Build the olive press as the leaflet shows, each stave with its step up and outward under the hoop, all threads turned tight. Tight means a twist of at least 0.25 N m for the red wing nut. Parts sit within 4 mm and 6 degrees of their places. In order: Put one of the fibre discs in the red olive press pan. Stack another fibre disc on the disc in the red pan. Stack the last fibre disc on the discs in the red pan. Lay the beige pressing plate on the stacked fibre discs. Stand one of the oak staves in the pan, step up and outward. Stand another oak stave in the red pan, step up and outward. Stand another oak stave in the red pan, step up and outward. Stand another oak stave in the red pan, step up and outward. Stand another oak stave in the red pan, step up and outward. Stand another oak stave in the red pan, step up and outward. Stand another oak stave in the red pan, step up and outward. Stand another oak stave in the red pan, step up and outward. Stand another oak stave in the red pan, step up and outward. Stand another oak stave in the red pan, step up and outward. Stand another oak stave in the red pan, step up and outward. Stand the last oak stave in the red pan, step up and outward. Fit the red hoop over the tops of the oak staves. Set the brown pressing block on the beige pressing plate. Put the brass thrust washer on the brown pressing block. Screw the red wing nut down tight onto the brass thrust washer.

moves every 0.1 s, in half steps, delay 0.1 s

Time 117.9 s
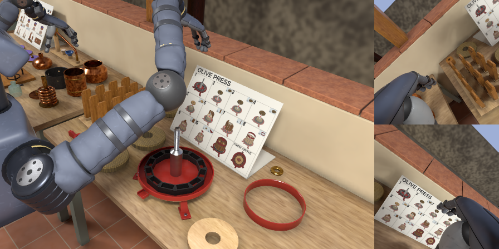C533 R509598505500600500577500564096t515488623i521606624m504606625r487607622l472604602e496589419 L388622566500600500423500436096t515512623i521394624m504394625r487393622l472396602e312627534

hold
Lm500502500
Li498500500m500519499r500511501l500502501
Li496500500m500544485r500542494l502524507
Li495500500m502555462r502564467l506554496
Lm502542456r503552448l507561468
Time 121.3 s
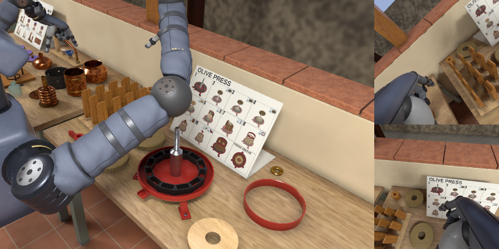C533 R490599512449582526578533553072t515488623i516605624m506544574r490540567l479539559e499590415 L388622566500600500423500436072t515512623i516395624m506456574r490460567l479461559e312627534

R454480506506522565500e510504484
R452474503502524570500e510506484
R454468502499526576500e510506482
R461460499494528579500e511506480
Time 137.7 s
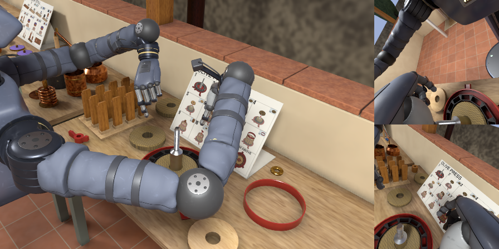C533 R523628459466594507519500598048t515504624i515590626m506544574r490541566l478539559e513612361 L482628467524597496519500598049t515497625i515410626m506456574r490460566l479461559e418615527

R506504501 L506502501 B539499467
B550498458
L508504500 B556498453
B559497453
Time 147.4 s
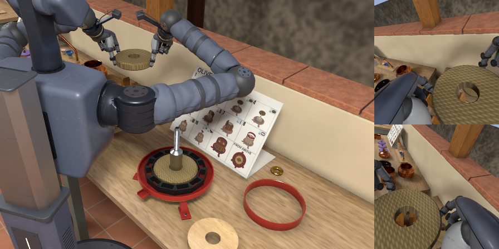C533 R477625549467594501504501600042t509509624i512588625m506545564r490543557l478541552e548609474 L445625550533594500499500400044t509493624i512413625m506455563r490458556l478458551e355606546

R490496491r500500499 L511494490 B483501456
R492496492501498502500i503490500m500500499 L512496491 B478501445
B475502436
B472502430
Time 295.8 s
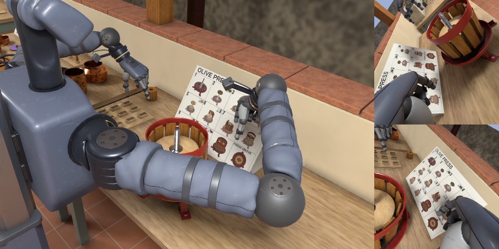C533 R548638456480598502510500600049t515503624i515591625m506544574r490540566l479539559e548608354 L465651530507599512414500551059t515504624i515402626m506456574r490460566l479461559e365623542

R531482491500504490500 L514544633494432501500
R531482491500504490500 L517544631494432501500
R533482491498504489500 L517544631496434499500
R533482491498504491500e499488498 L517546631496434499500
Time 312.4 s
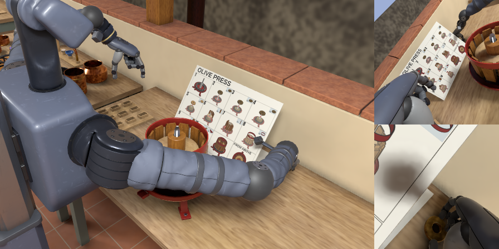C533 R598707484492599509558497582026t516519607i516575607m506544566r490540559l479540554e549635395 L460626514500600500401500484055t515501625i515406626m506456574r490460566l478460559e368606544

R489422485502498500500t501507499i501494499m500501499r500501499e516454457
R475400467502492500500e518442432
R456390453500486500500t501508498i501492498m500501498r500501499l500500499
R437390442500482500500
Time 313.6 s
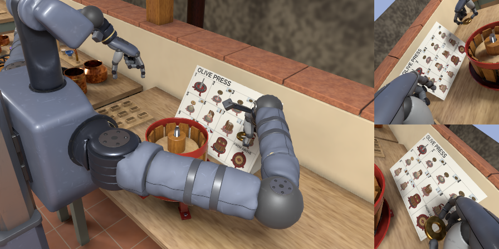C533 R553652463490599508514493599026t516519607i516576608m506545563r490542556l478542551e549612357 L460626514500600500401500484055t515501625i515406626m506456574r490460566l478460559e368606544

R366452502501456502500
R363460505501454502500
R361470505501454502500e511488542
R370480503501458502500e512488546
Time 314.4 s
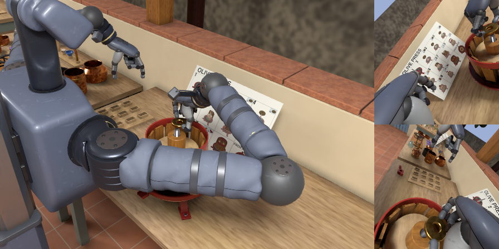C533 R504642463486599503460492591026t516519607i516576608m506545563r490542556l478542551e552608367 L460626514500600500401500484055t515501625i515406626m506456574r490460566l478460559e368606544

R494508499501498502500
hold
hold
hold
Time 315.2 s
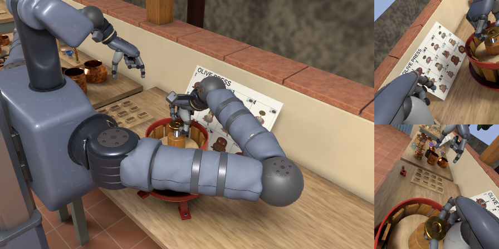C533 R503644463485599503459491591026t516519607i516576608m506545563r490542556l478542551e552609368 L460626514500600500401500484055t515501625i515406626m506456574r490460566l478460559e368605544

R502524500
R500530500
R500532500
R500520498
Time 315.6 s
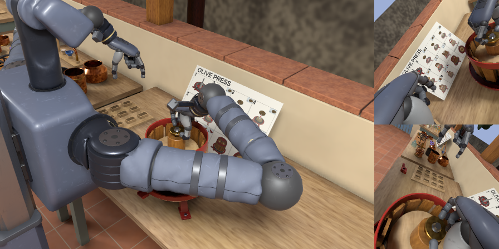C533 R504650463486599503459491591026t516519607i516576608m506545563r490542556l478542551e552612367 L460626514500600500401500484055t515501625i515406626m506456574r490460566l478460559e368605544

hold
R498500500
hold
Rt501506498i501493498 Lt500497500i500504500
R500500500t500502500i500498500 Li500503500
Rt500499500i500501500 Lt500491501i500509501m500500498r500500498l501500499
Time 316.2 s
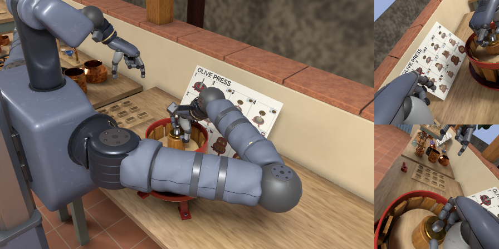C533 R504652463486599503459491591026t516519607i516576608m506545563r490542556l478542551e552613367 L460626514500600500401500484054t515500625i515407626m506456574r490460566l478460559e368605544

Rt499498501i500502500 Lt501500500i500501500m500501500r500500501l501500501
Rt499496502i499504501 Lt500494500i500507500m500500499r500500499l501500500
Rt499495504i499505504 Lt500502499i500497499m500500501r500500501l500500501
Rt498494505i499505505m500499505r500499502l501498502 Lt500496500i500504500m500500499r500500499
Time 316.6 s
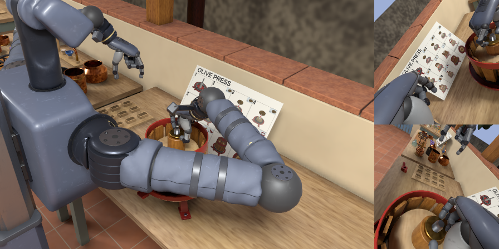C533 R504652463486599503459491591028t516518607i516578608m506545563r490542556l478542551e552613367 L460626514500600500401500484046t515496625i515413626m506457574r490460566l479461559e368605544

Rt498493505m500498507r500498506l500499503 Lt500503500i500496500m500500501r500500501
R500502498t499492504m500498508r500500505l501498506 Lt500502500i500497500
R502492499t499490504m500500506r500499503l500499503
R502478499t499490503m500501504r500500502
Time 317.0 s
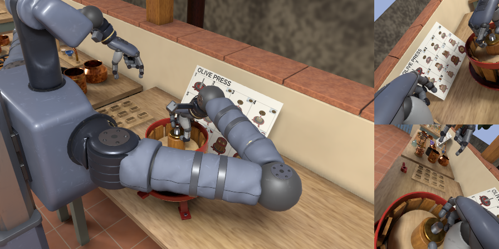C533 R503651464486599503459491591032t514515611i515583613m506543570r490541561l478540554e552612367 L460626514500600500401500484046t515495625i515411626m506456574r490460566l479461560e368605544

R502456500t500498500r500500502l500500502
R502446499t501503499r500500502 L496500499500502500500
R515456497500500498500m500500501r500500502 L485512503500514500500
R532470493r500500502l500500502 L472528506500532500500
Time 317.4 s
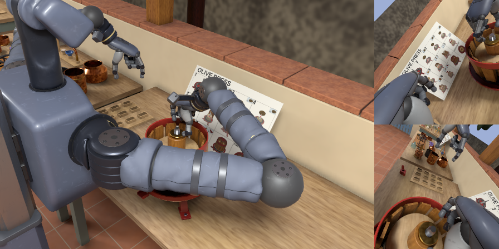C533 R504643463486599503459491591039t514509613i515583613m506544574r490541563l478540557e552610368 L460626514500600500401500485048t515496625i515410626m506456574r490460566l479461560e367605544

R554478488499500498500r500500502e494488474 L453548510500552500500
R573480486 L436564512500570500500
R582482484499500496500r500499501l501499501 L427572512500578500500
R584482483497500493500 L429576512500580500500
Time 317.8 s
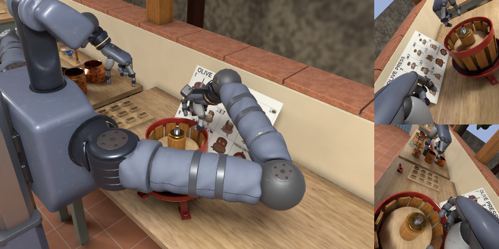C533 R515638461487599503459492591037t515511613i515583613m506544574r490541566l478540559e551608363 L451636516500600500402500520048t515496625i515410626m506456574r490460566l479461560e353611538

R588484481497502493500 L427580514500584500500
R596482483497502493500 L420586516500590502500
R601480480498500491500 L414590517500596500500
R607478480498500491500e500492500 L410594518500604500500
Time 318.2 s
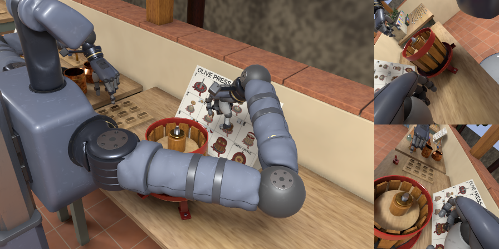C533 R534634457492600502459495591037t515511613i515583613m506544574r490540566l479539560e550608360 L435653519500600500432500573048t515496625i515410625m506456574r490460566l479461560e343612531

R610476478498502491500e501488504 L406596517502608500500
R607476480497502493500e503488513 L408598518502606500500
R599480482497500493500e504490517 L416596517501596502500
R577484485 L433588513501576502500
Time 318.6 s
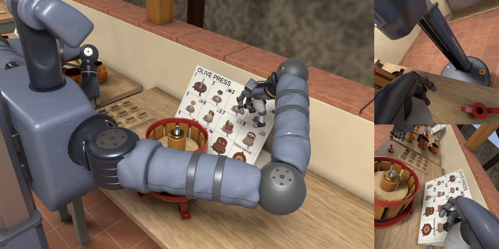C533 R558629453497600501460498591037t515511613i515583613m506544574r490540566l479539560e550606360 L415673523501600500501500600048t515496625i515410626m506456574r490460566l479461560e343614531

R554490490499500496500 L455576510501554502500
R526496494 L476558505502530500500
R509498498 L493538503
L500518502
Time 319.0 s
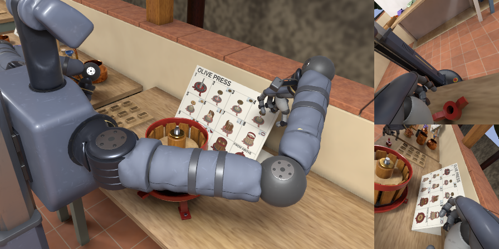C533 R570626450500600500459500591037t515511613i515583613m506544574r490540566l479539560e551605363 L405689525500600500541500591048t515496625i515410626m506456574r490460566l479461560e346618533

hold
hold
hold
hold
L500510498i500501500
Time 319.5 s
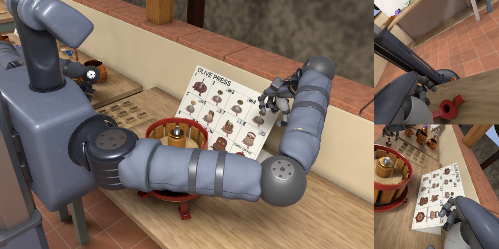C533 R570626450500600500459500591037t515511613i515583613m506544574r490540566l479539560e551605363 L404692525500600500541500591048t515496625i515410625m506456574r490460566l479461560e346618533

L499520498t500491500i500510500
L498532500t500489500i500511500
L498540500t500490500i500511500
L498538500t500490500i500512500
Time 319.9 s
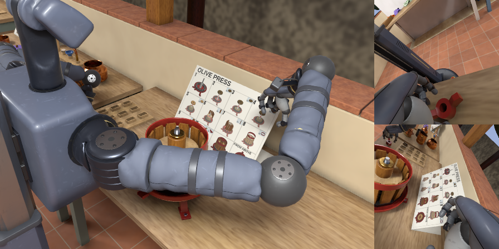C533 R570626450500600500459500591037t515511613i515583613m506544574r490540566l479539560e551605363 L404697525500600500541500591035t515488625i515419626m506456574r490460566l479461560e347619533

L500526500500502500500t500491500i500512500
L500514500t500491500i500506500e509498506
L500504500t500499500e501494502
Lt500495499i501508498m500500499r500500499l500500499
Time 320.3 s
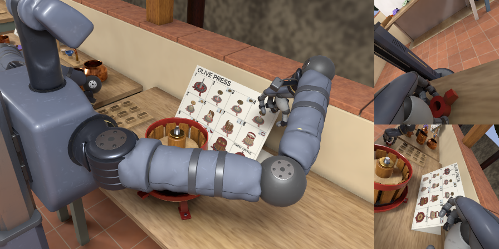C533 R570626450500600500459500591037t515511613i515583613m506544574r490540566l479539560e551605363 L404702525500600500542500591023t515480625i515428626m506456574r490460566l479461560e349621534

L498498500t501488497i502517496m500500497r500500497l500500497
L500484500t501482495i502520494l501500497
L502466499500498500500m500500497r500500497
L516442493500490500500t501482496i502517495m500500497r500500497l501499498
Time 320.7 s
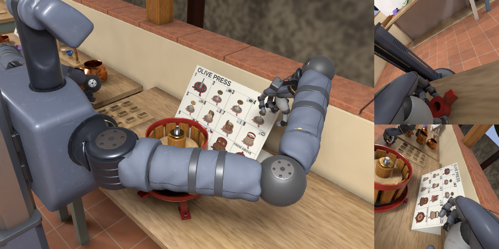C533 R570626451500600500459500591037t515511613i515583613m506544574r490540566l479539560e551605363 L404700525500600500542500591021t515480624i515431625m506456572r490460564l479460557e348620534

L532422485500478500500t501484497i502515497m500500497l501500498
L558412472500458500500t501482497i502517496m500500497r500500497l500500498
L579410461500442500500t501480496i502519495m500500497r500500497l500500498
L595412454500432500500t501480495i503520494m500500497l500500498
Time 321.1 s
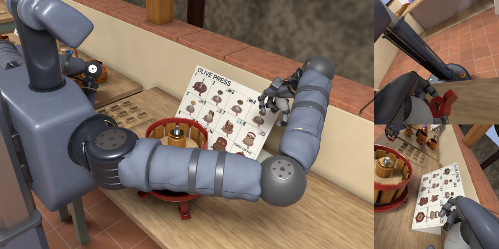C533 R570626450500600500459500591037t515511613i515583613m506544574r490540566l479539560e551605363 L413683520500600500520500598021t515480624i515431625m506456568r490460560l479460555e347617534

L602416450500426500500m500500497r500499497l500499498
L605420446498424500500m500500497l500499498
L605424446499422498500
L603428444500422498500e540488524
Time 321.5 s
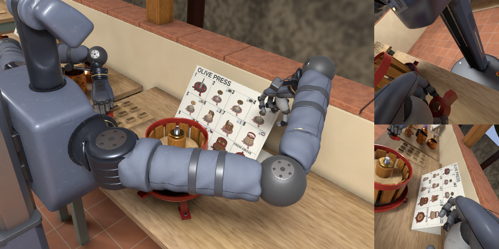C533 R570626450500600500459500591037t515511613i515583613m506544574r490540566l479539560e551605363 L435666510499600500467499594020t515479624i515431625m506456564r490459557l479459552e351617536

L601432443500422498500m500499499r499499499l500499499e557486528
L597438444500426498500
L593444446499430496500
L588450447499432496500r500498499
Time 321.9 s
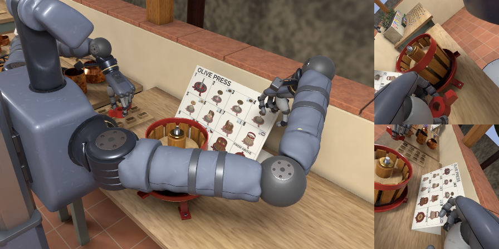C533 R570626450500600500459500591037t515511613i515583613m506544574r490540566l479539560e551605364 L455652498499600501423499563021t515479624i515431625m506455563r490459556l478458551e363615542

L586454446500432498500
L587458444500430498500
L593460437500426498500
L596460430500422498500e703448473
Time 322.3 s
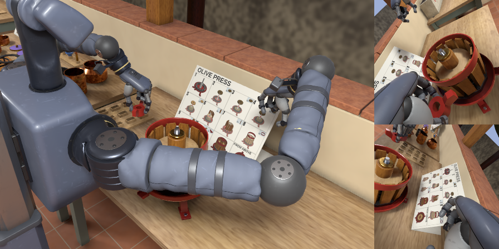C533 R570626450500600500459500591037t515511613i515583613m506544574r490540566l479539560e551605364 L473643486499600500402499518021t515479624i515431625m506455563r490457556l478458551e389610548

L600462425500418498500e711438442
L602470423500414498500e702432407
L590482429500422498500e662428396
L572492439500438498500e612426399
